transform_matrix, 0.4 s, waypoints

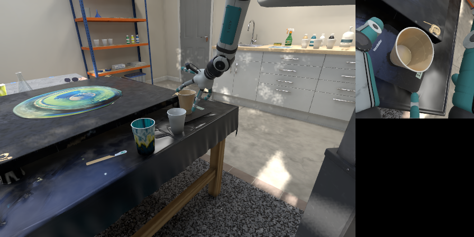R 179 -742 161, 41 -64 -65, -89 -43 -15, 150, tips 0 -84 147, 113 -37 129, 49 67 147, -49 67 147, -112 -36 130. Camera 271 168 433, -1 -90 -43, -100 2 -3
matrix: 0.181 -0.892 0.414 0.179 -0.641 -0.427 -0.638 -0.742 0.746 -0.150 -0.649 0.161; gripper: 0.150; thumb: 0.000 -0.084 0.147; index: 0.113 -0.037 0.129; middle: 0.049 0.067 0.147; ring: -0.049 0.067 0.147; little: -0.112 -0.036 0.130

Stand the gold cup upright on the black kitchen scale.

matrix: 0.183 -0.891 0.416 0.157 -0.643 -0.429 -0.634 -0.706 0.744 -0.152 -0.651 0.212; index: 0.113 -0.036 0.129; middle: 0.049 0.066 0.147; ring: -0.049 0.066 0.147; little: -0.114 -0.037 0.128
